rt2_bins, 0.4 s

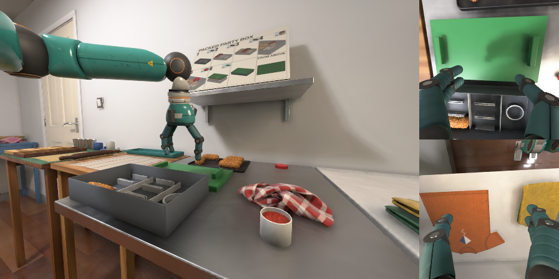R 379 -493 236, 0 0 -100, 0 100 0, 126, tips 0 -75 146, 12 74 147, -12 74 147. L 535 285 91, 21 9 -97, -5 -99 -11, 92, tips 0 55 145, 12 -54 147, -12 -54 147. Base. Head 24 4. Camera 177 37 161, 91 40 -7, 40 -92 0

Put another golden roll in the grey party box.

0 128 128 128 128 128 128 0 128 128 128 128 128 128 128 128 128 193 87 119 112 114 124 69 128 128 128 128 128 128 128 128 128 128 128 128 128 128
